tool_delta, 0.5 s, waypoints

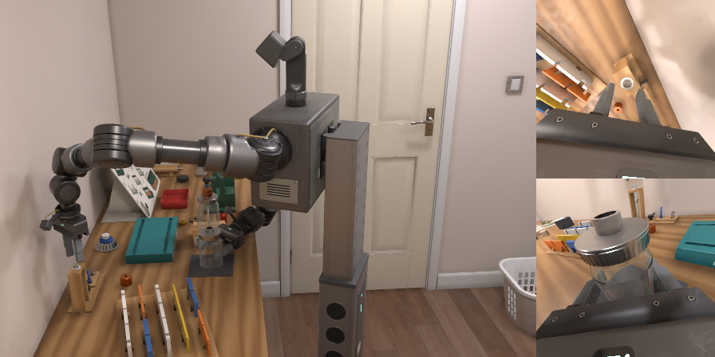R -211 959 1773, -68 24 -69, -71 0 70, 79. L -573 832 1527, 0 100 0, -77 0 64, 38. Base. Camera 1016, 0 37 93, 100 1 0

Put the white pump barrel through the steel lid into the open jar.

R500500501500500500492 L500504530500500500500 B500500500
